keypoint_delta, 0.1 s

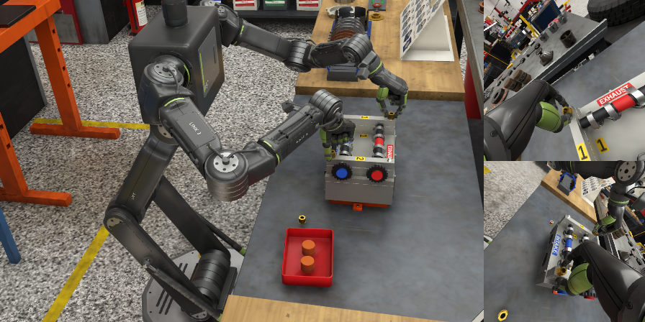R 175 859 1254, -1 100 -1, 44 1 90, 14, tips 15 27 124, 15 67 125, 7 43 70, -10 40 62, -22 41 55. L 370 858 1432, 0 100 0, -98 0 19, 2, tips 16 -34 123, 16 -59 125, 6 -43 71, -9 -40 63, -21 -39 56. Base. Camera 1026, -4 57 82, 100 7 0

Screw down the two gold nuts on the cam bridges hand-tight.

R500500499516501504487500501t500504500i500496500m500500505r501500503l501498504 L501500501506500506491500493t503472487i505528485m500500498r500500498l501500499 B500500500
